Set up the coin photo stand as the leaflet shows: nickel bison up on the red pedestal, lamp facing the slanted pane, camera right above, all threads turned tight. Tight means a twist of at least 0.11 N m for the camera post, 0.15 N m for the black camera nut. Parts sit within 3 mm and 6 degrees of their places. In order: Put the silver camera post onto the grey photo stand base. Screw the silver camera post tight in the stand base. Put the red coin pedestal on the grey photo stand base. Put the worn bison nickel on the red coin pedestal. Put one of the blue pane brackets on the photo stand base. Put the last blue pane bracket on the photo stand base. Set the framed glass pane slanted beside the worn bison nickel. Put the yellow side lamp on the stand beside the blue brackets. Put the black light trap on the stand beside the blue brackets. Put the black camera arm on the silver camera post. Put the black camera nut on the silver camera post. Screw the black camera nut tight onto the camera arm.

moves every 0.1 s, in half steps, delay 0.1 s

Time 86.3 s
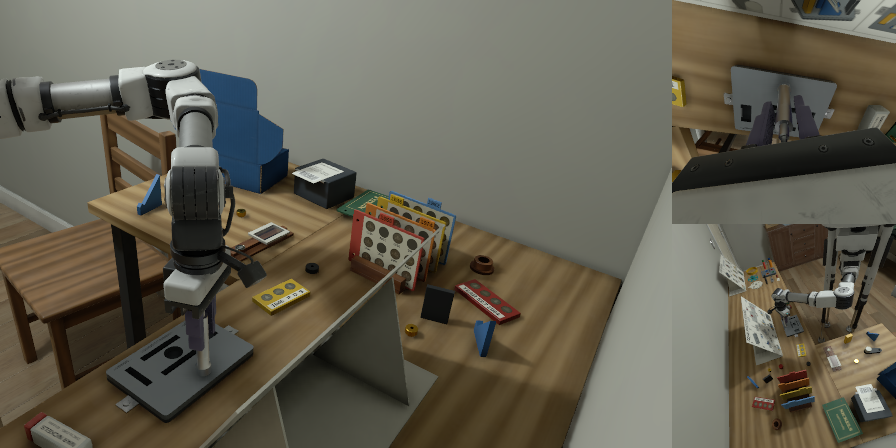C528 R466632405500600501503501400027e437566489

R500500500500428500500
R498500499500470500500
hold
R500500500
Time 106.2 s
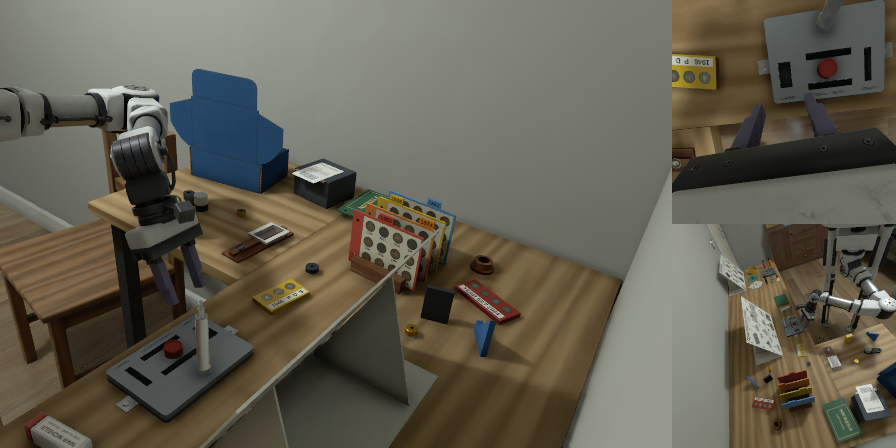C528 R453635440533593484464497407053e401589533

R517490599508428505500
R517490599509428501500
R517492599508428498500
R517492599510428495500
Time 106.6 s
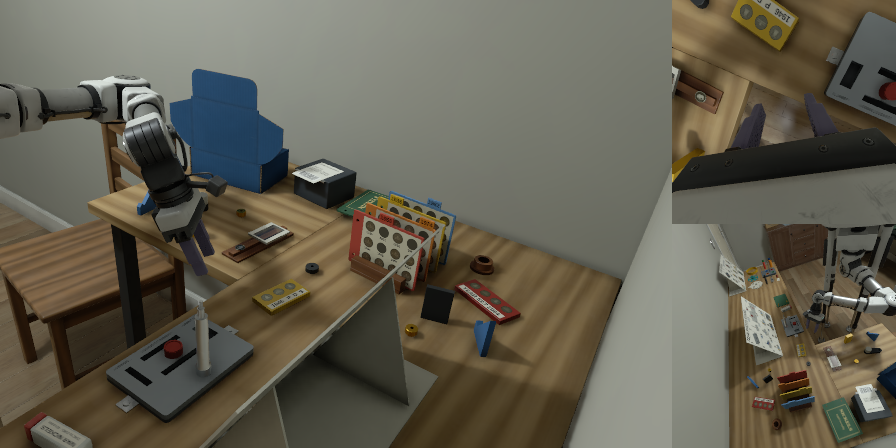C528 R457633461534594507516502401053e396585537

R517494599511428490500
R516496598509430487500
R518504597508432484500e485468509
R520512591509436482500e491466506
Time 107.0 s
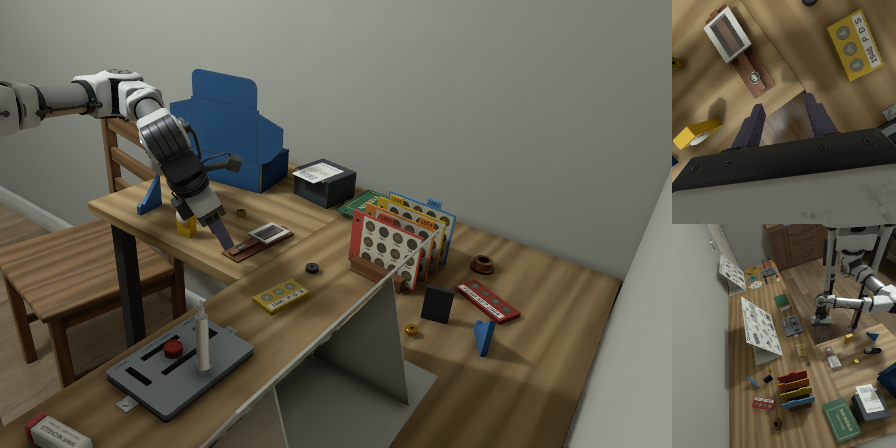C528 R460633481532590531563504422053e392582539

R521528571507454485500
R521542545504474491500
R514534523
hold
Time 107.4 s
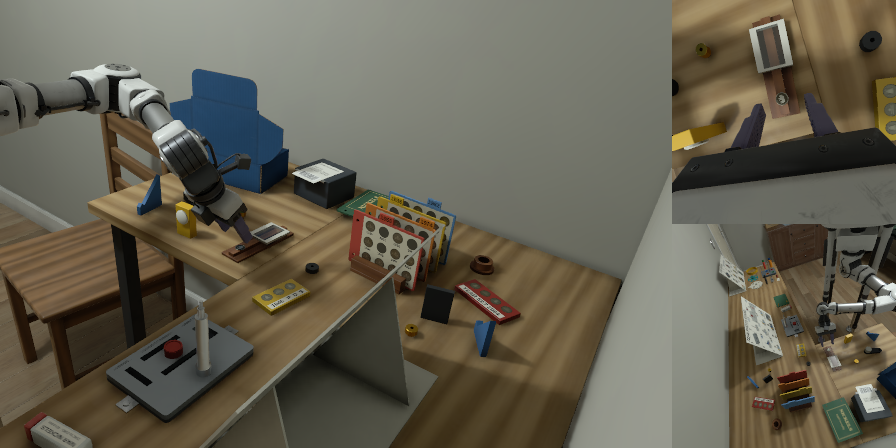C528 R464639493531586541579501439053e391583540

hold
hold
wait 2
R501500498
hold
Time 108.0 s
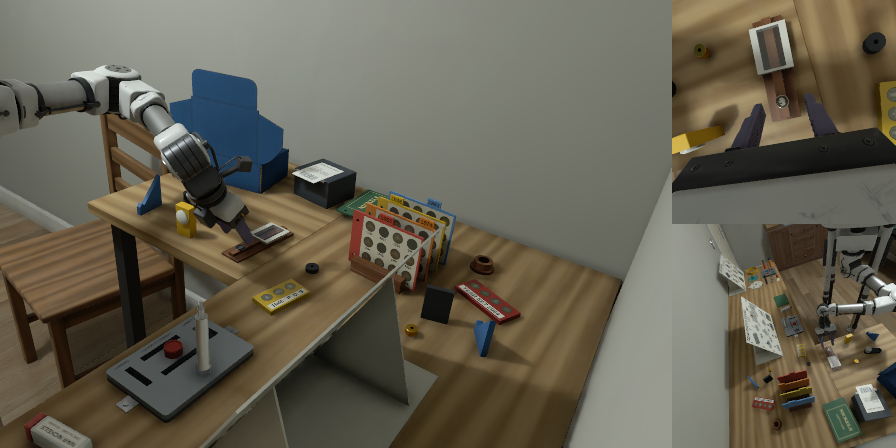C528 R464639493531586541579501438053e391583540

hold
hold
R500518507500500500480
R501534517
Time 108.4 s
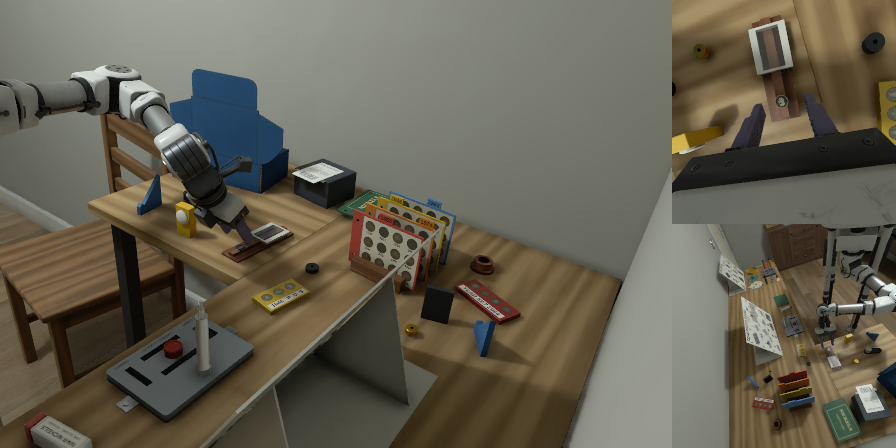C528 R464640492531586541579501438053e391583540

R506538520501500498500
R508532517
R506520509
hold
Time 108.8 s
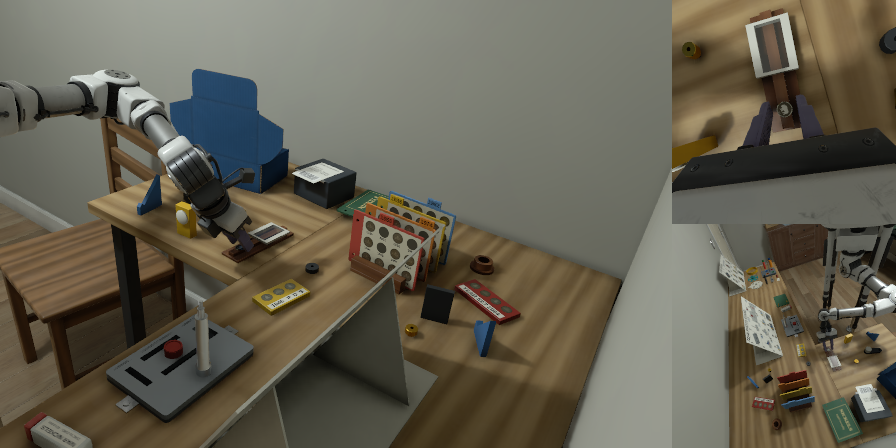C528 R465647496531585542579501438033e389586540

R500500500
R500500500500500500467
R500500500
hold
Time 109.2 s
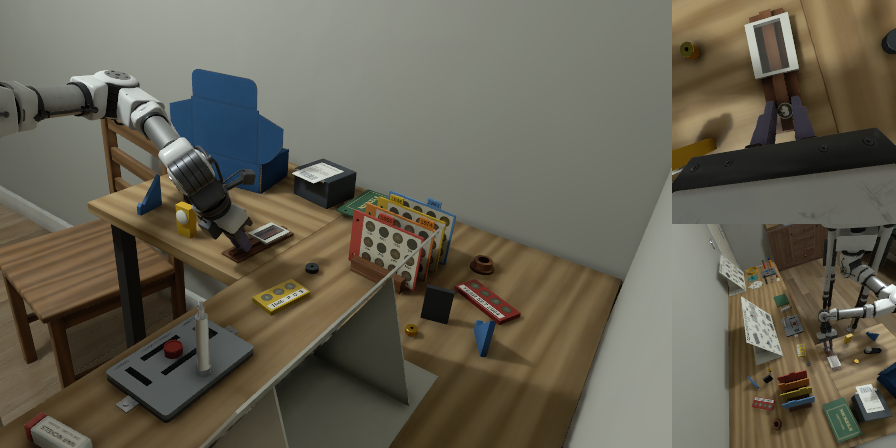C528 R465647496532585542579501438020e389586540

hold
R500498500
R500486500
R500472500
R500460500
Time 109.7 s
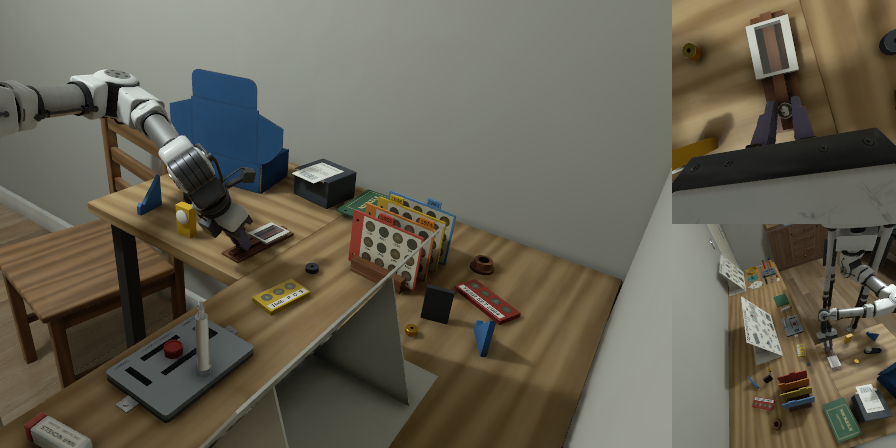C528 R465645496532585542579501438020e389585541

R499458502
R500470500
hold
hold
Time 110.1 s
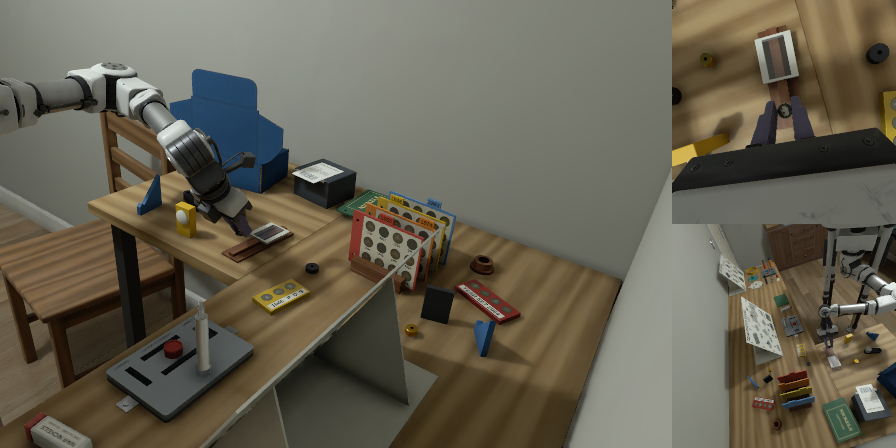C528 R465638496532585542579501438020e389582541

hold
R497482482500508504500
R494466458497522508500
R490470427493542515500
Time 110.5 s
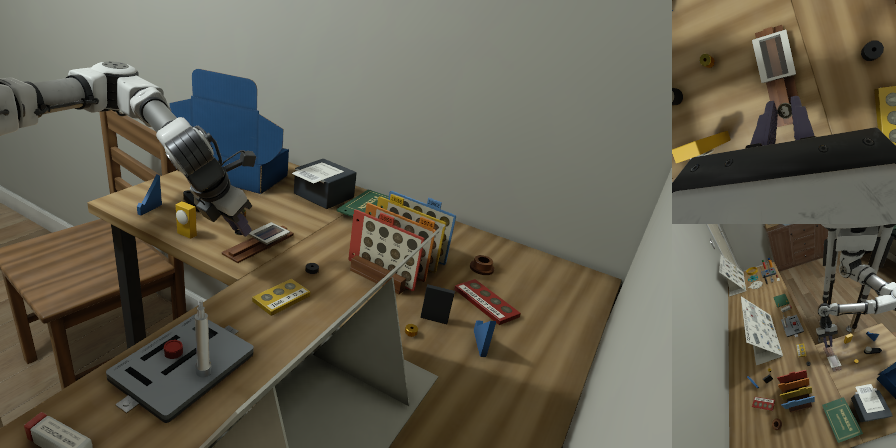C528 R465636494532586540576502435020e390581541

R485486405493558519500
R485496393491566518500
R485500390490568515500
R483502389491570511500
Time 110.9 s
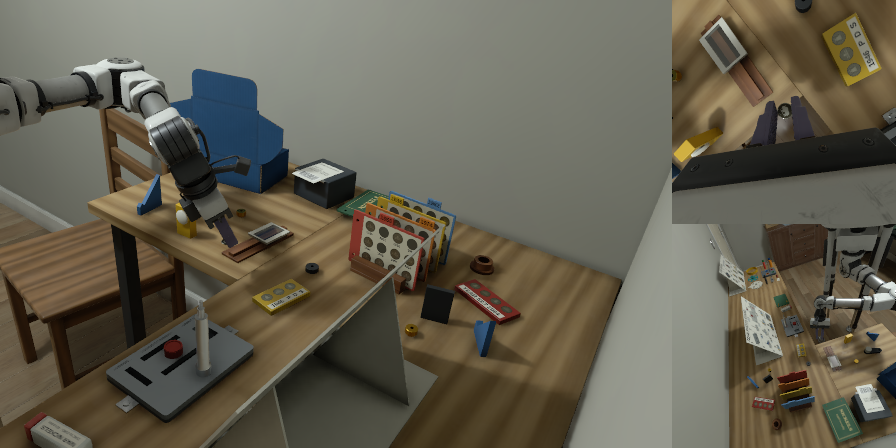C528 R462633474533592521543505410020e395578538

R483502389491570506500
R483502389491570503500
R485502390490570501500
R484502392491570496500
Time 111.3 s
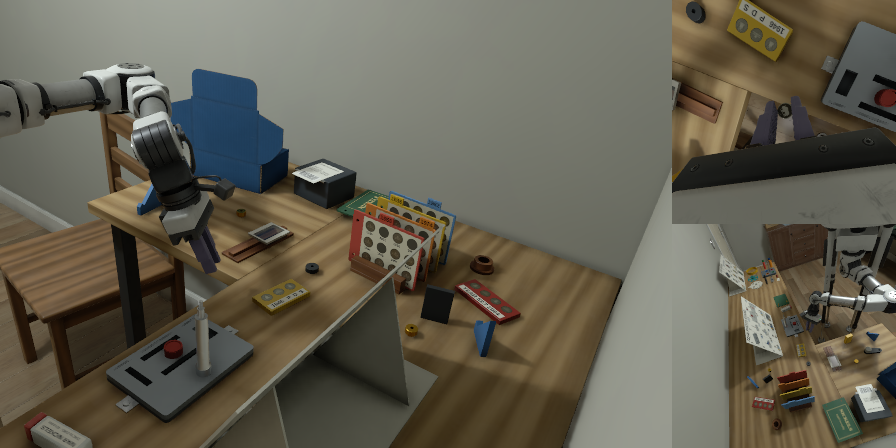C528 R459634451534594498493501400020e401579534

R484502392491570492500
R482502391491570487500
R484504392491568485500
R484510399491564485500
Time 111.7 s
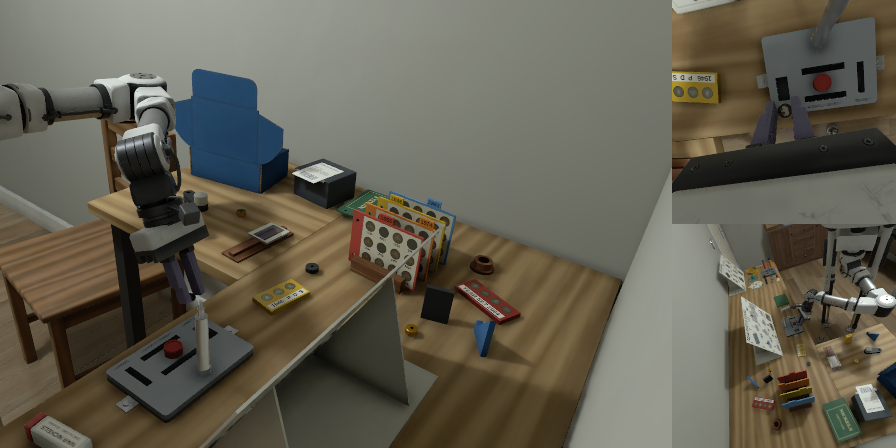C528 R455634425533591473440498420020e410584527

R487516413491556485500
R492528445493536488500
R496536476495516492500
R499526494498506496500
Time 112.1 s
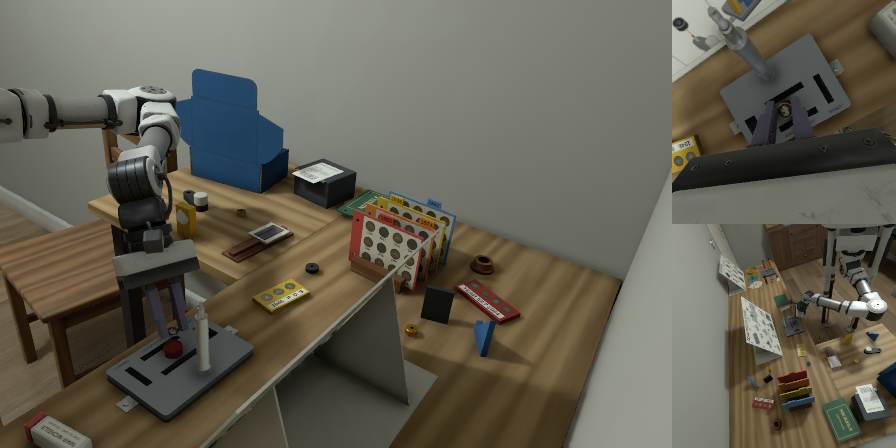C528 R453639412530587460420500440020e414588524

R500510500
hold
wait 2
R501504503
R501508503
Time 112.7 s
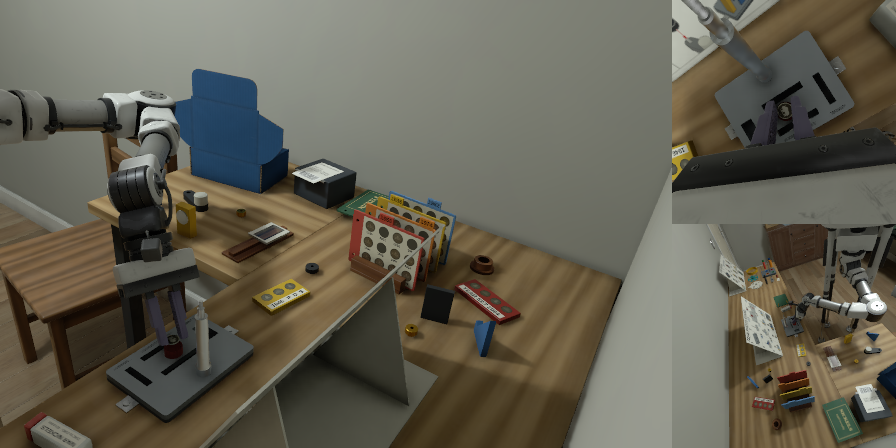C528 R453641412530586459419500441020e413590524

R499510502
R500510500
R500508500
R500506500
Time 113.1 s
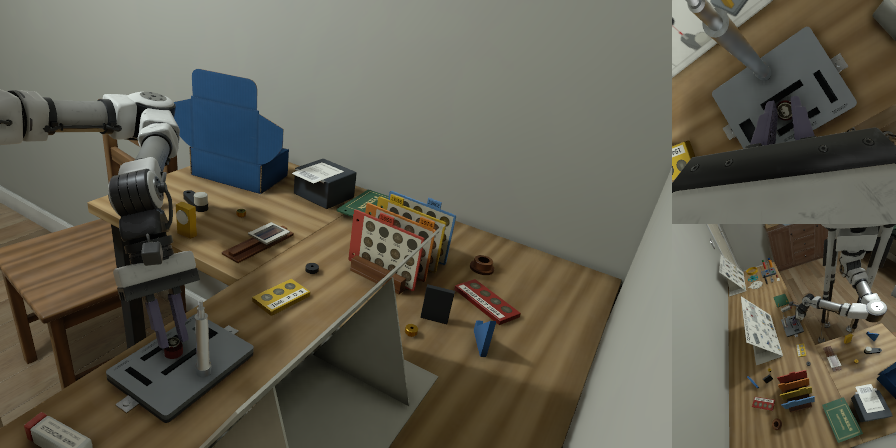C528 R453643412530586459419500441020e413591524

R500504500
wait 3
R500502500500500500510
R500502500500500500506
hold
hold
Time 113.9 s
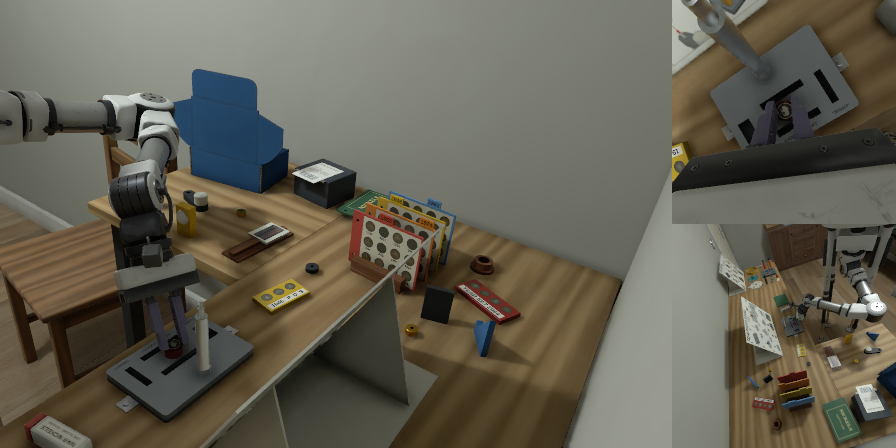C528 R453644412531586459419501441020e413592524

hold
hold
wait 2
R492474516
R485450538502500501516
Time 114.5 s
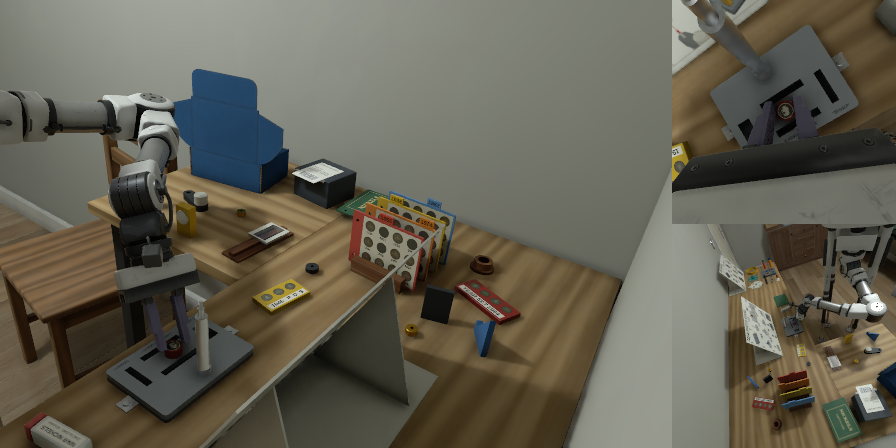C528 R453644413530586459419500441026e412591525

R491442570506498499500
R501450595511498498500
R510460611517498496500
R514466616517498496500
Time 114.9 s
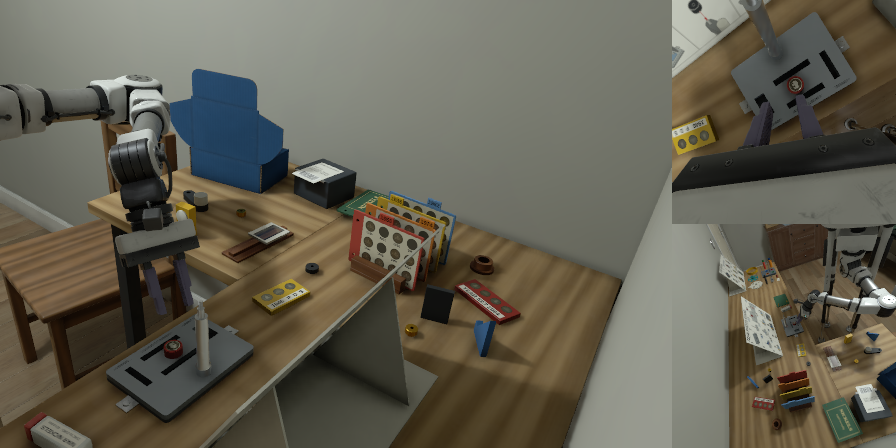C528 R452633426532587463420504440040e403583533

R515470617517496496500
R517472618517496496500
R517474618517496496500
R519472619517498496500
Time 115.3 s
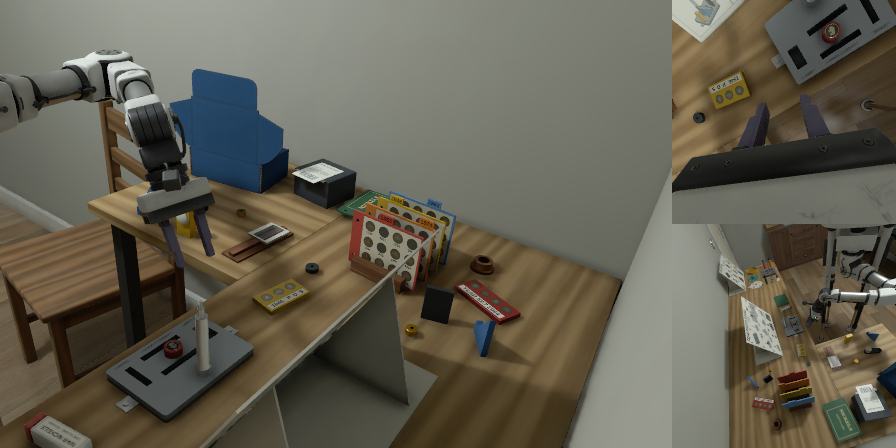C528 R454626450535590474421513439042e386574542

R519472619517498496500
R519472619517496496500
R517474618517496496500
R517474618517496496500
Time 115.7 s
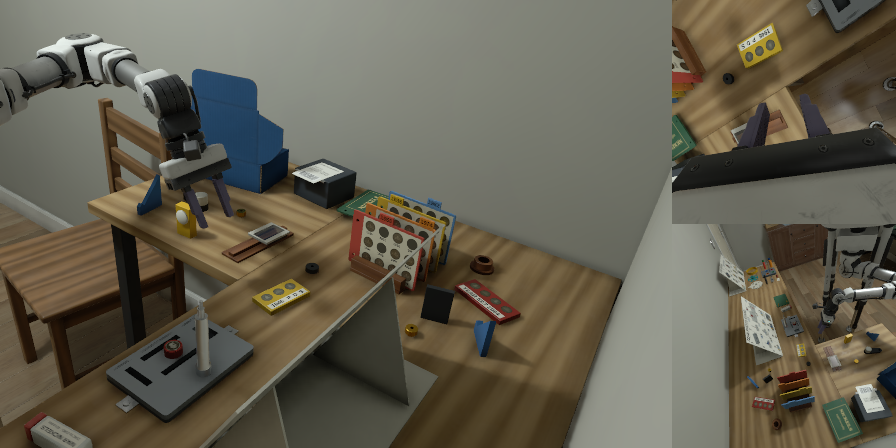C528 R458620475538591485423522440042e371568547

R517472618517496496500
R518472621518496497500
R518472621518496497500
R517472618515496498500
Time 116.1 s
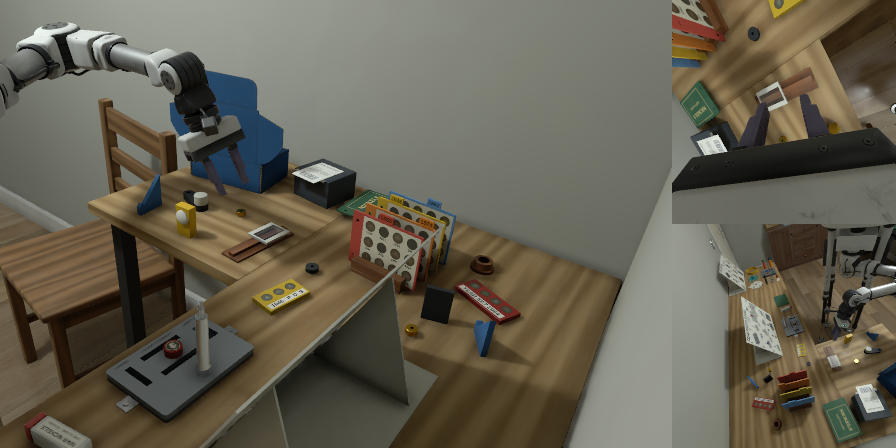C528 R461615500540592497425530441042e360564548

R517470618515498498500
R516472615517498496500
R515474607517496496500
R513478591513496499500
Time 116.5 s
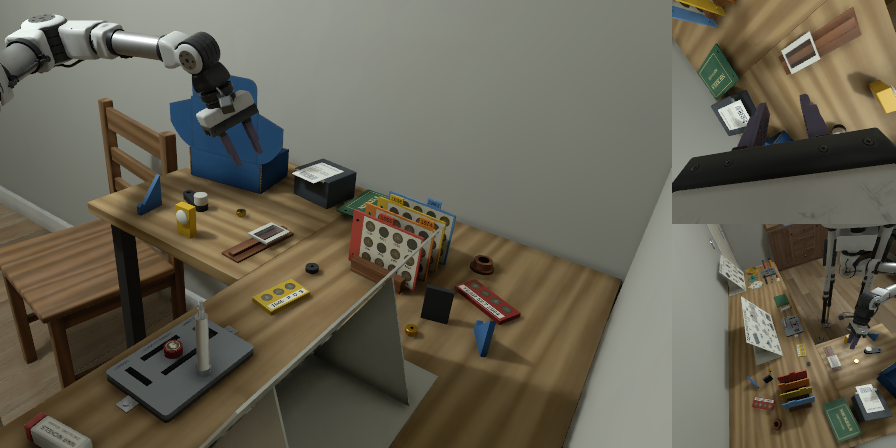C528 R465609525541591508427538444042e355561548

R508486555507498500500
R504496519
R501500503503500499500
hold
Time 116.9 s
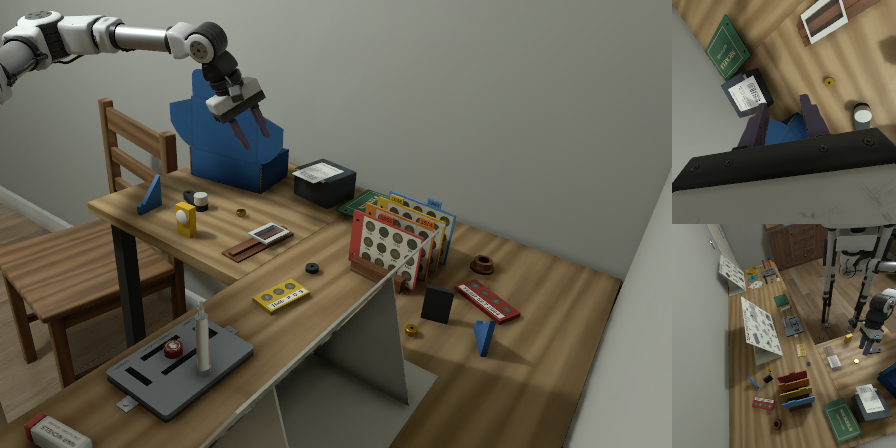C528 R466606538542590514428542445042e354560547

hold
B501500499
B509498490
R501500498 B522495474
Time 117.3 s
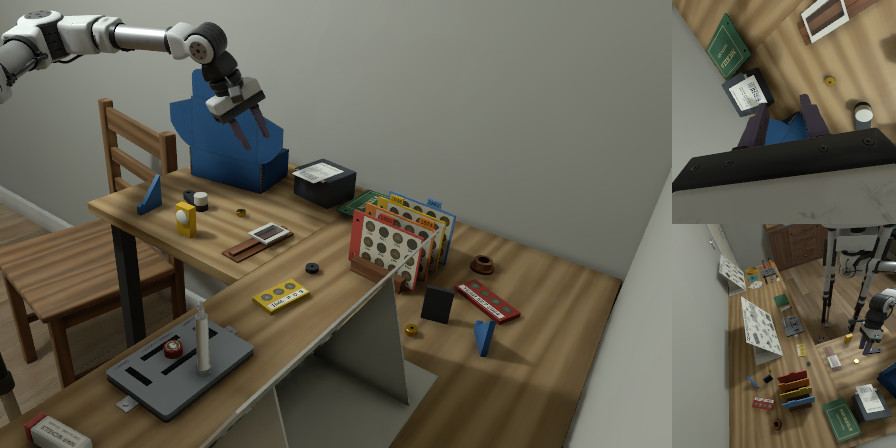C528 R467606537542590514428542446042e356560547

B536491456
B546488443
B550487438
B548488442
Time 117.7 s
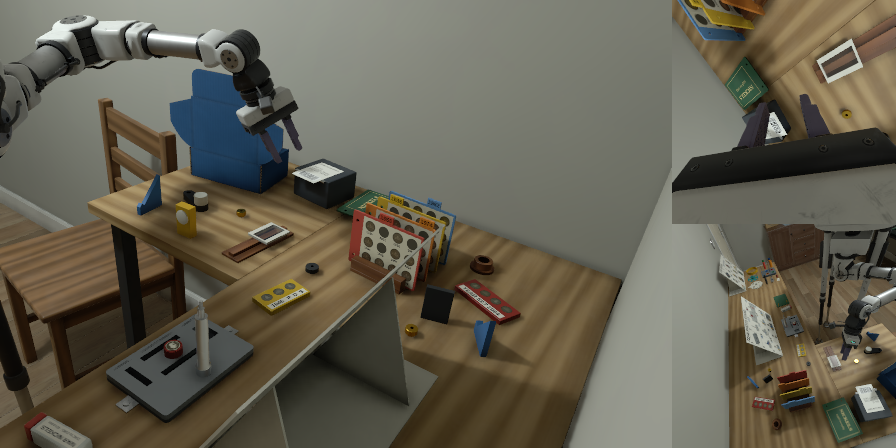C528 R490606519543590509422542454042e379560541

B540491452
B527494467
B512497484
B509502487
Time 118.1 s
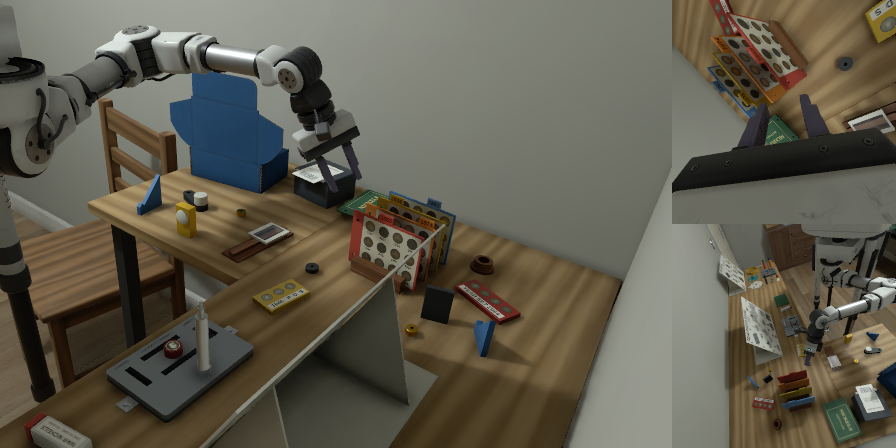C528 R517606491543590503416542466042e411560529

B519507475
B535510457
B547512444
B551513439
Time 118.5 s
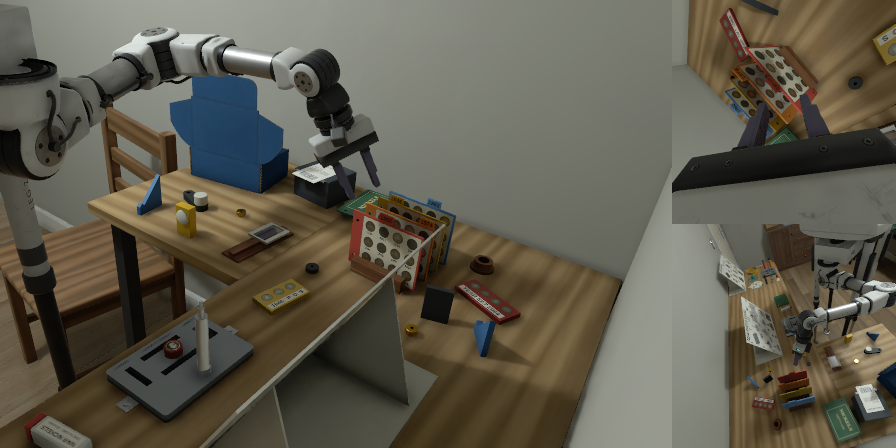C528 R527605480544590500414542472042e424560525

B548512441
B539510452
B526507468
hold
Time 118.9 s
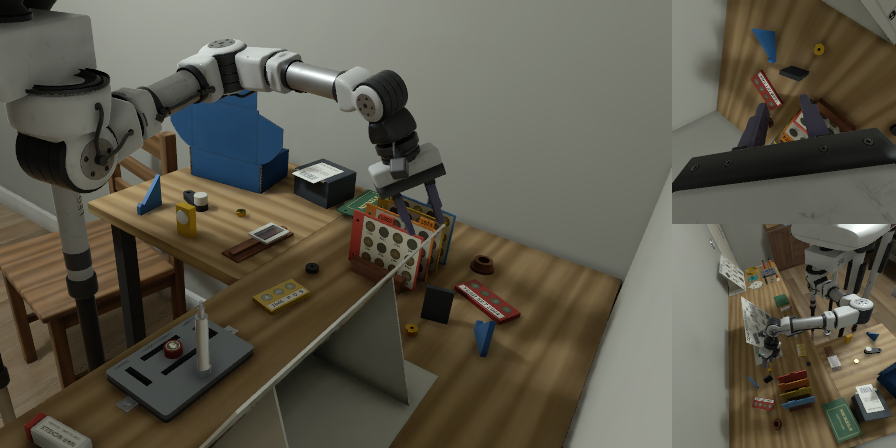C528 R553606449543590492410542488042e461560512

hold
hold
hold
hold
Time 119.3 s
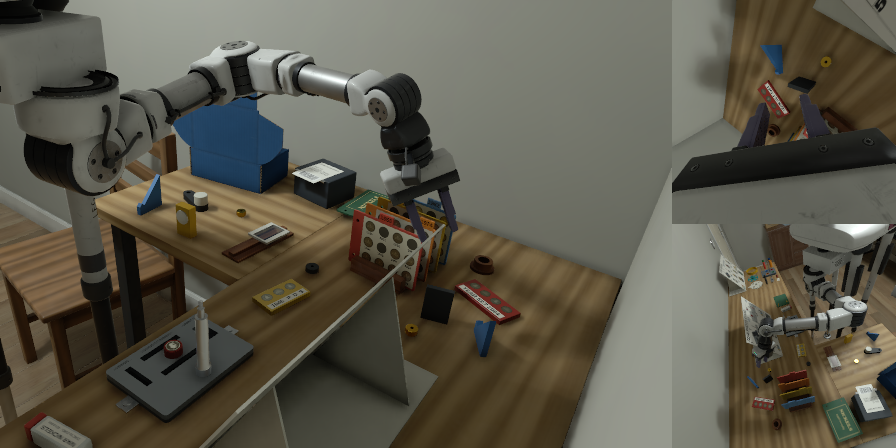C528 R554605448543590492410542488042e461560512

hold
hold
hold
R506504500498502502500
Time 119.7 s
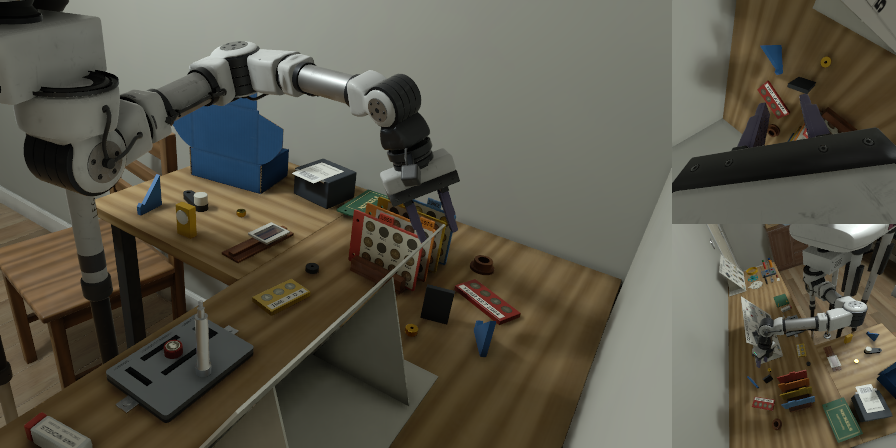C528 R554606447543590492410542488042e461560512

R534516498489508513500
R564530497481514527500
R584540496476520535500
R586544497474522537500
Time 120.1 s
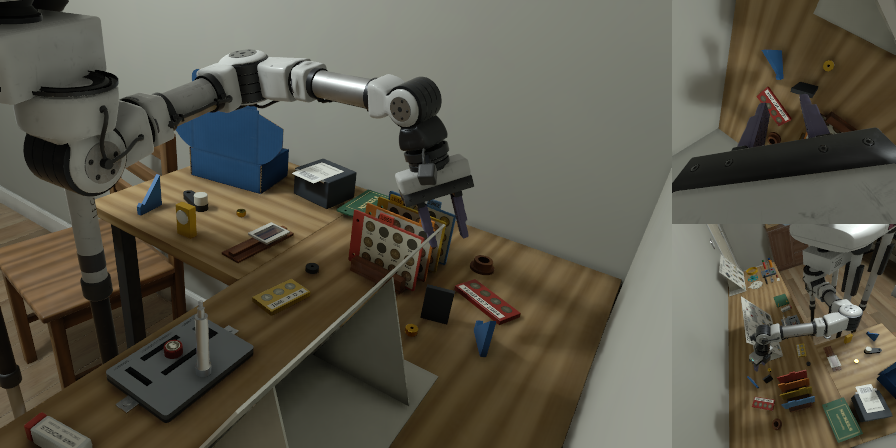C528 R561609447534593483406533490042e467564508

R575546492474520533500
R563548489476516529500
R549550485481514525500
R527556477487510517500
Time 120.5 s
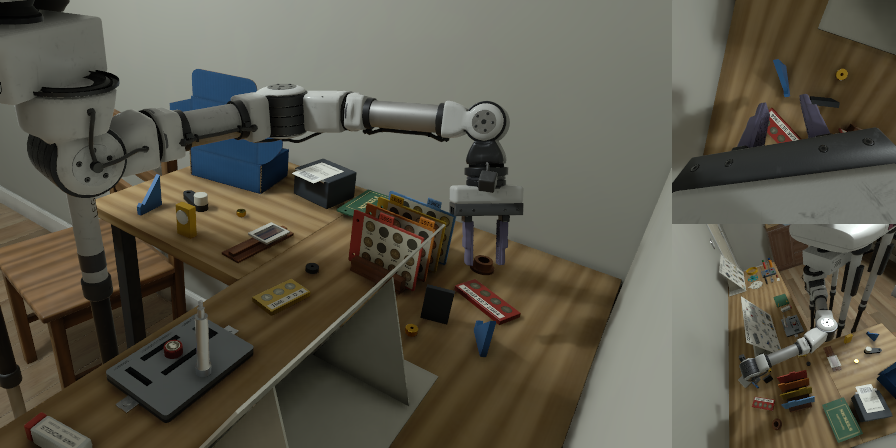C528 R578619445504592461400505502042e490576487

R509554474494506508500
R501532486
R500510496
hold
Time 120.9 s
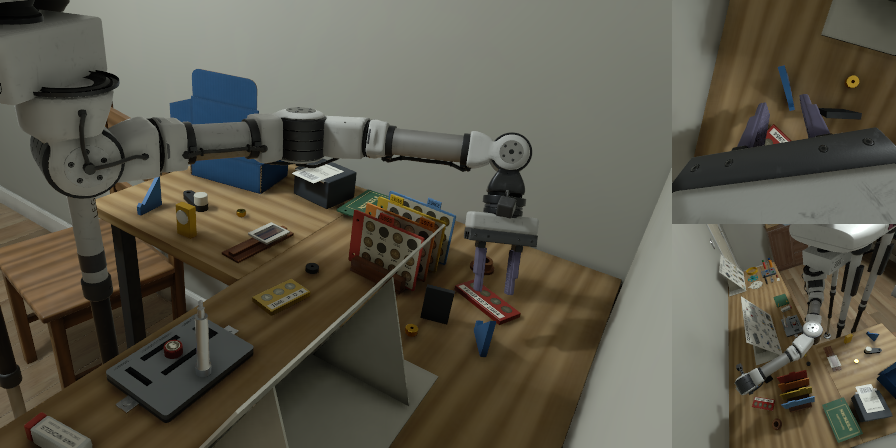C528 R580628441497590456400499506042e493580482

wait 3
R500500502
R500500502
R500500502
hold
hold
R495522490500500500480
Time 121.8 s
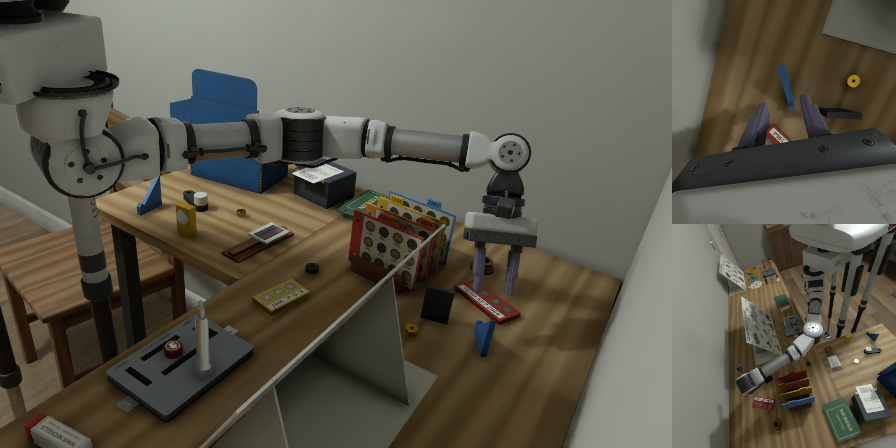C528 R580628442497590457400500506042e493580483

R489546477
R489560471
R495556472
R499546478
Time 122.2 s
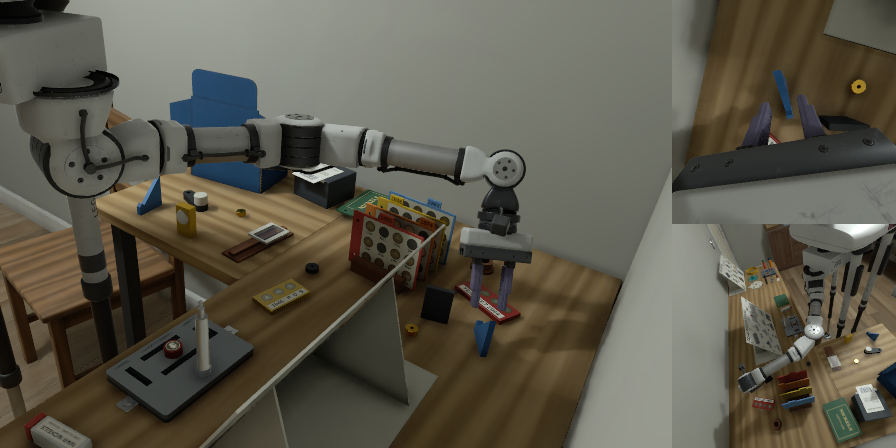C528 R578636438497590457400500506028e492584483

R499534484
R498518492
hold
R500500498
